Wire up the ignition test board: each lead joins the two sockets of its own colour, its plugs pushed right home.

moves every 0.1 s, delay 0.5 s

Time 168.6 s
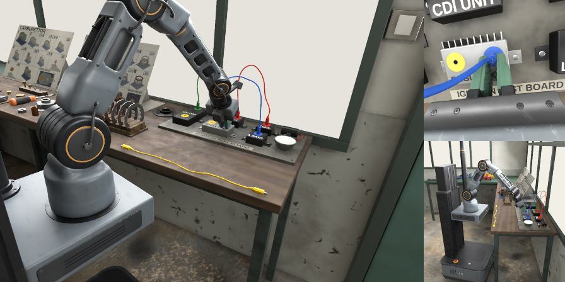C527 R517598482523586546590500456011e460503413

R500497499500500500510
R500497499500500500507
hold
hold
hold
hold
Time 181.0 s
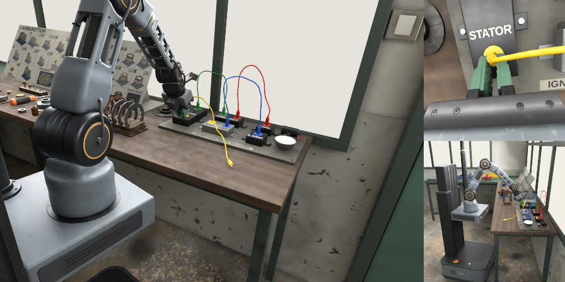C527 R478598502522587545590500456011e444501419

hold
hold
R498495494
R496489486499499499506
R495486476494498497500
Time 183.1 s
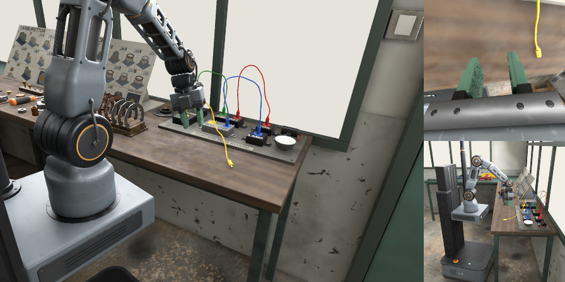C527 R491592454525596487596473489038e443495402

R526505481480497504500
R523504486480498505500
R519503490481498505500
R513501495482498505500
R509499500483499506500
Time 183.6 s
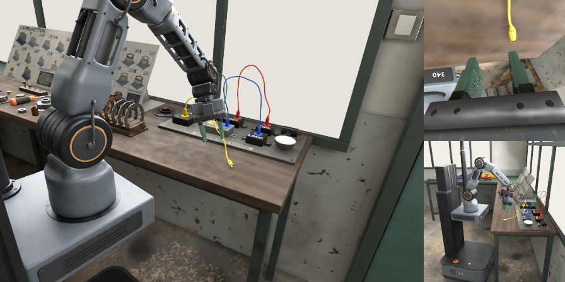C527 R507594437523587457597477506041e452499408

R504498504485500505500
R501499505489500504500
R500499503
hold
R500500500500500500500
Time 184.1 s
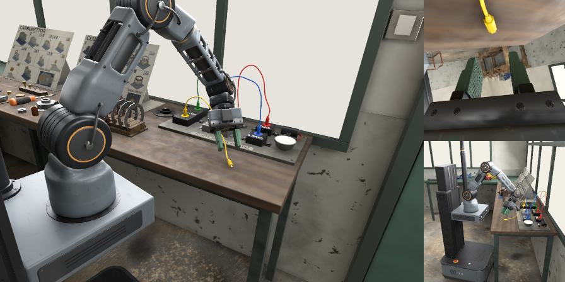C527 R517596430517570431598491516041e464507417

hold
R500501500500500500483
R500506500
R500514501499500500500
R500521502
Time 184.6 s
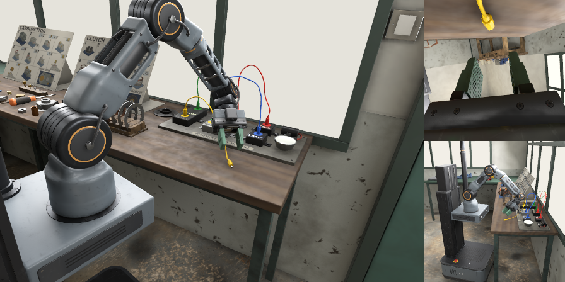C527 R518595431513560421599501517041e467513423

R501524501
R501520500
R500514500
hold
R500502500
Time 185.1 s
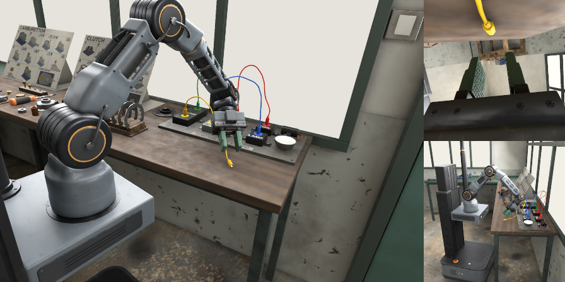C527 R518598431513559420599501517028e469514424

hold
R500500500500500500476
hold
hold
hold
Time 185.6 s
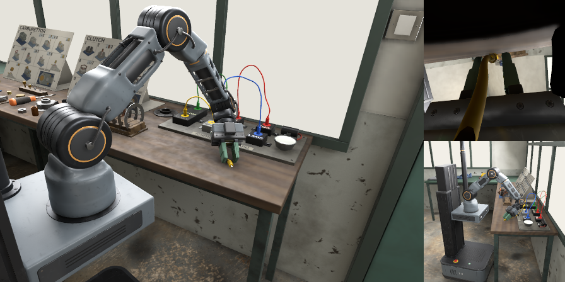C527 R518607432513559420599501517024e471519427

hold
hold
hold
hold
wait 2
R500495500503501500500
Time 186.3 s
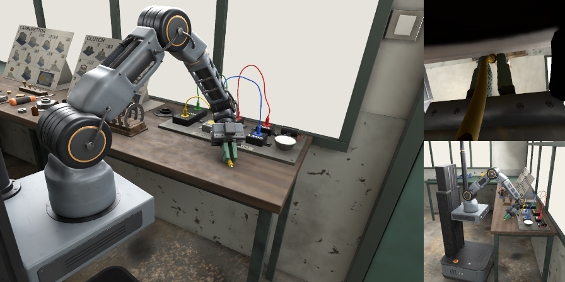C527 R518607432513559420599501517011e471519427

R500490501506502500500
R498485502511502500500
R497482505515503500500
R495480508518504500500
R495480511518504501500
R493481514518503501500
R492482516518503501500
R490484519519504500500
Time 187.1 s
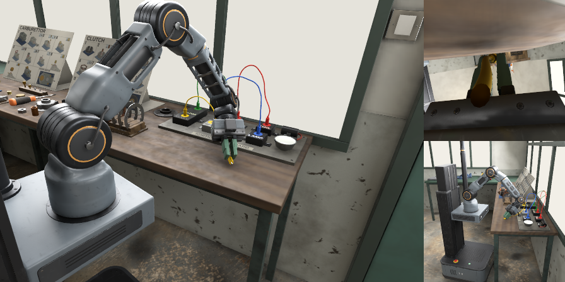C527 R518603432512565425599499515011e469515424

R490485521519504501500
R489487523519503501500
R489488525518503501500
R489490526518504500500
R489491527519504500500
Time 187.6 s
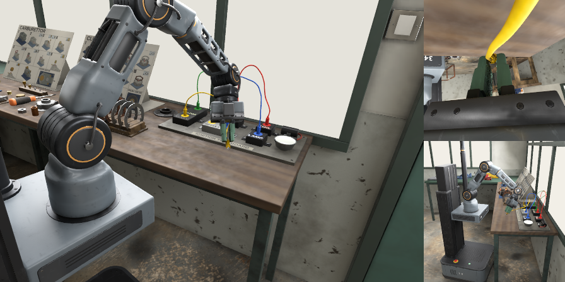C527 R515593439508586450600495508011e461504414

R489493528519504501500
R489494529519503501500
R490497530518503501500
R491499530518503501500
R492501531519504501500
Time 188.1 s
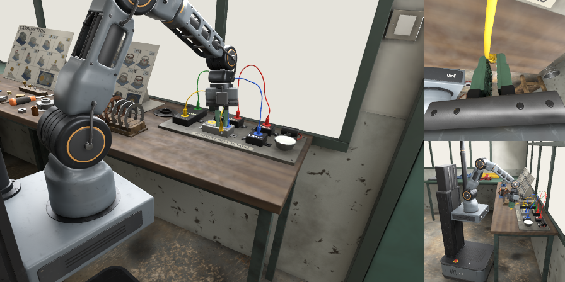C527 R510587451507598480600493499011e455499408

R493502530519504500500
R494504529519503500500
R496507529519503500500
R498509527518503501500
R499509525517503501500
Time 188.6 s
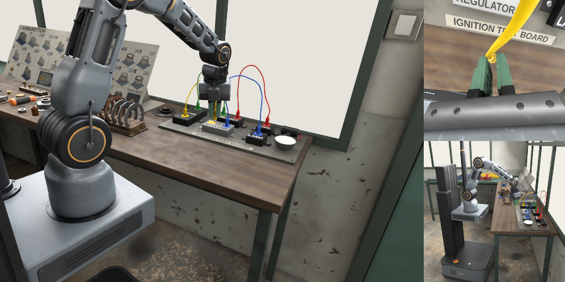C527 R505584467507599513599494490011e451497405

R501508519513502500500
R501507512509502500500
R501504506505501500500
hold
hold
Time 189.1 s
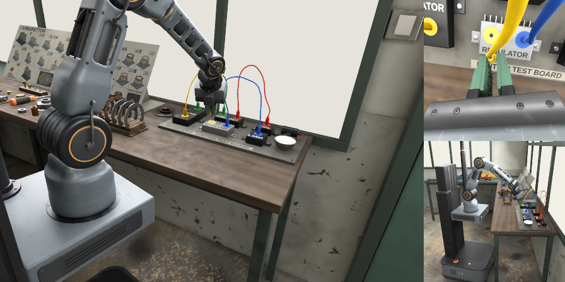C527 R503587483509589545598498483011e451498407

hold
R500505500
R499509501
R499512501
R499511500
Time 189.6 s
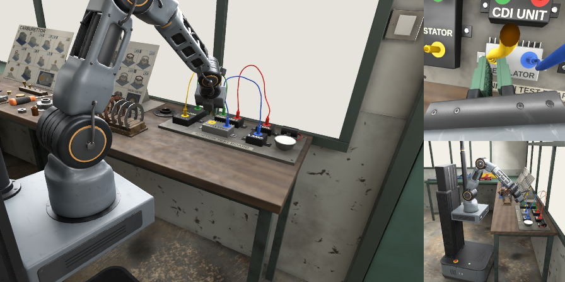C527 R504589488511581557598501479011e453499409

R500509499
R500506500
R500505500
R500505500
R500508500
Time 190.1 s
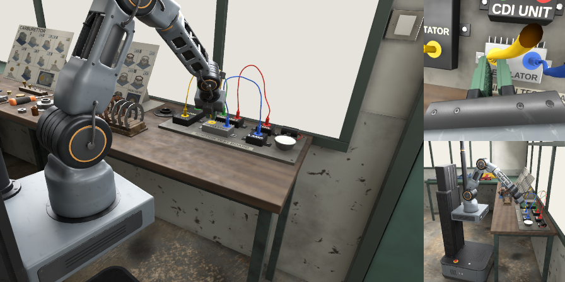C527 R504593489511581557598501480011e455500410

R500511500
R499512500
R499514499
R499515499
R499516499
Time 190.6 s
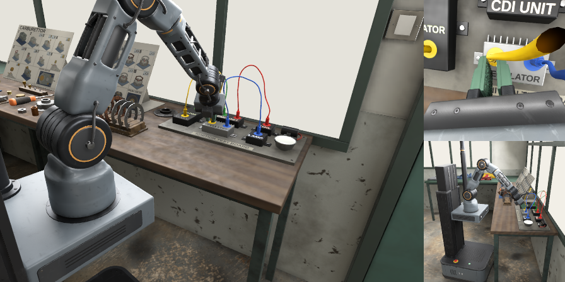C527 R504596489512581558598500480011e456501411

hold
R499513499
R499506499
R499498499
R499496499
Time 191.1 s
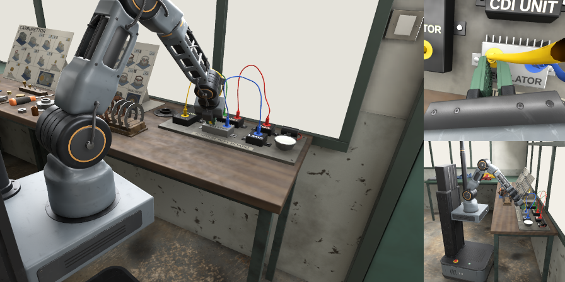C527 R504598489512580559598500480011e457502413

hold
hold
R499496499501500500510
R499496499501500500507
hold
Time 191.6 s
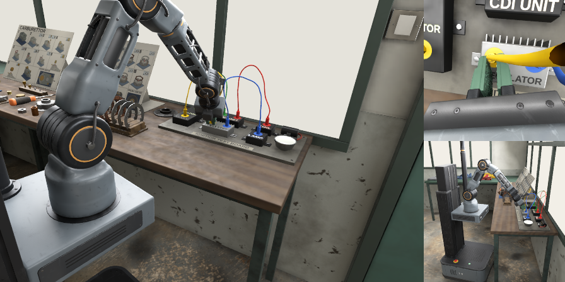C527 R504598489512581557598501479011e457502412

hold
hold
hold
hold
hold
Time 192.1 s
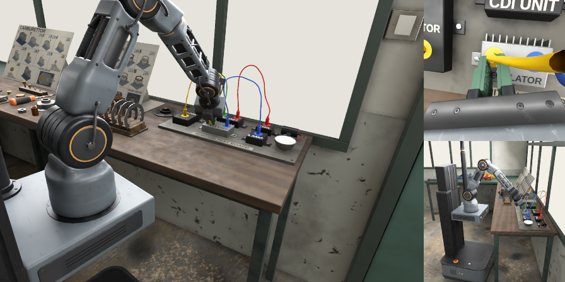C527 R504598489512581557598501479011e456502412

R500494497500500500506
R499485493500500500519
R498474486
R496467479500500500533
R495463471
R494463466500500500529
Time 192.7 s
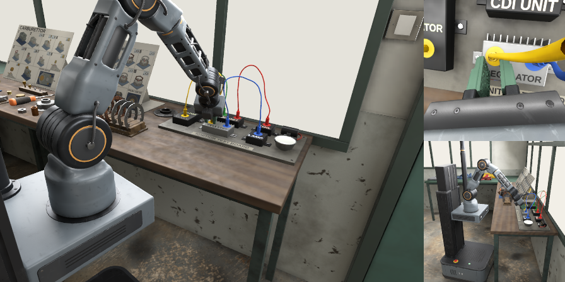C527 R504597489511581557598501479018e456501412

R495466465
R495471467
R496479474
R497487482
R499494491
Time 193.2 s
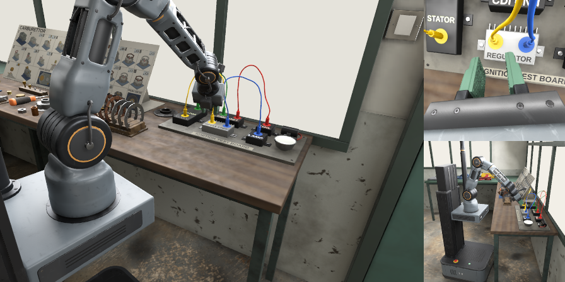C527 R502583480512581558598500480036e448495401

hold
R500500500
hold
hold
hold
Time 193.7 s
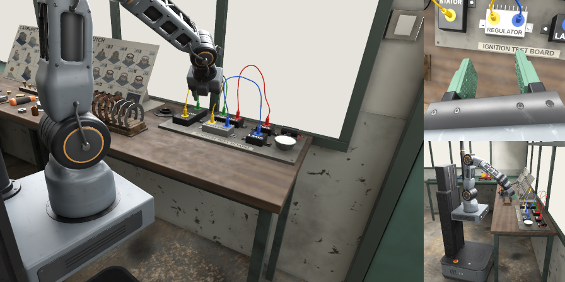C527 R499570465512581558598500479056e436492387

hold
hold
hold
hold
hold
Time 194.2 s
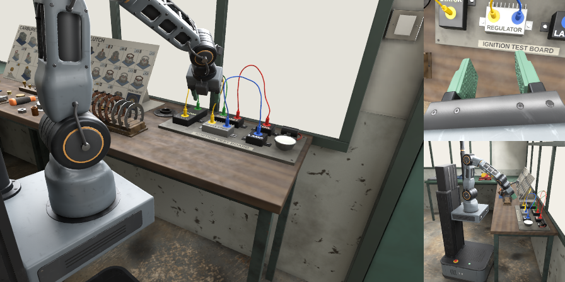C527 R498570464512581558598501479056e435492387

hold
hold
hold
hold
hold
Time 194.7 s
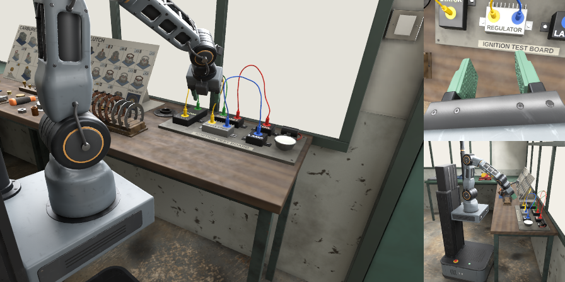C527 R498570464512581558598501479056e435492387

done
